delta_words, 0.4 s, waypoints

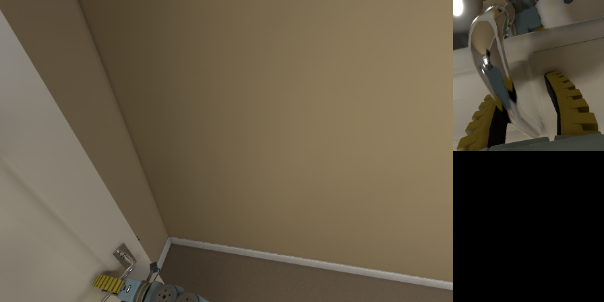R -394 686 201, -98 0 20, 1 100 5, 46. Base. Camera 1700, 0 61 79, 100 0 0

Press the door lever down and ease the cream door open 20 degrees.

R right 16 near 4 tipaway 0 open 46 B500500500
